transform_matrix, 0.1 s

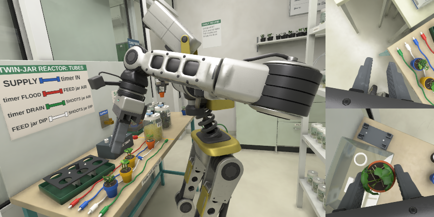R 100 -752 232, 6 -47 -88, -99 -14 1, 48. L 348 371 246, 40 11 -91, 27 -96 0, 25. Base. Camera 268 776 408, -10 -97 -21, -99 13 -10
right matrix: 0.126 -0.990 0.060 0.100 -0.873 -0.139 -0.467 -0.752 0.471 0.007 -0.882 0.232; gripper: 0.048
left matrix: 0.874 0.269 0.405 0.348 0.243 -0.963 0.115 0.371 0.421 -0.002 -0.907 0.246; gripper: 0.025
base: 0.000 0.000 0.000

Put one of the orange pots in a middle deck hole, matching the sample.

right matrix: 0.196 -0.974 0.110 0.140 -0.861 -0.225 -0.457 -0.715 0.470 -0.005 -0.883 0.237; gripper: 0.046
left matrix: 0.874 0.269 0.405 0.348 0.243 -0.963 0.114 0.371 0.421 -0.001 -0.907 0.246
